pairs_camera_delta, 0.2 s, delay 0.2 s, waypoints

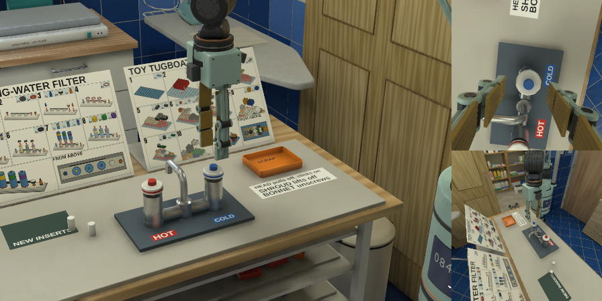R -29 -18 1583, -1 90 44, 47 40 -79, 68. Camera 886, 1 -90 -44

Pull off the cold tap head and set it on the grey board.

position x=-2 y=+11 z=+1 rotation rx=+0.2 ry=-1.1 rz=-0.4
